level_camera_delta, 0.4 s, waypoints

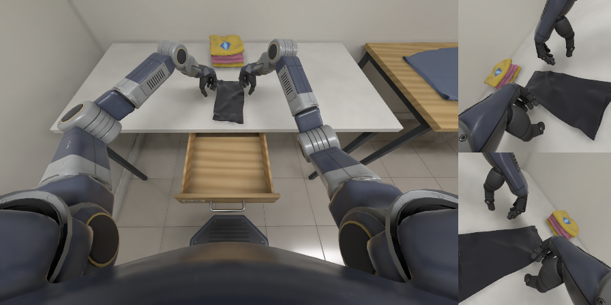R 79 455 591, -3 100 3, -57 -4 82, 34, tips 15 22 125, 21 71 126, 4 71 125, -12 72 122, -28 74 109. L -89 459 581, 2 100 2, -57 3 -82, 36, tips 15 -21 124, 21 -72 125, 4 -72 125, -13 -72 122, -27 -75 110. Base. Head 0 60. Camera 1345, 0 87 50, 100 0 0

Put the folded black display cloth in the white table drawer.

R490518509498505503506t500497500i500503500m500503500r500502500l500503500 L514517516498495498504t500502500i500498500m500498500r500498500l500498500 E500499
